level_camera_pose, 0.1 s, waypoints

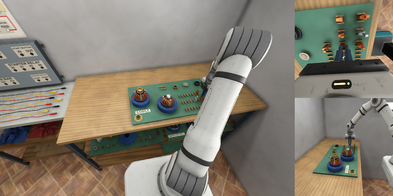R 385 610 570, 0 100 0, 19 0 -98, 6. Base. Camera 680, 0 74 67, 100 0 0
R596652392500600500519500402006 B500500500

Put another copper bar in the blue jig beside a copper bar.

R596646392500600500520500402001
